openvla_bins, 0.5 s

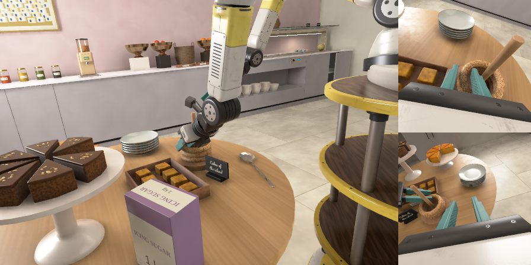R 30 -138 1006, -72 69 -8, -36 -27 89, 36. L -50 44 832, -41 39 82, 82 -24 52, 32. Camera 1021, -7 -95 -32

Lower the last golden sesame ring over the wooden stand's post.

128 128 128 128 128 128 84 128 107 114 130 128 127 83
